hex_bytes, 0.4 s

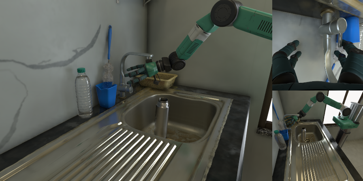R -36 261 976, -95 31 5, -5 0 -100, 107, tips 19 -58 147, 18 66 145, -18 59 147, -18 -59 147. Camera 1191, 0 33 94, 100 0 0

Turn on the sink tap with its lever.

8287A57D98008008004398008008008007BD802800800800800800800
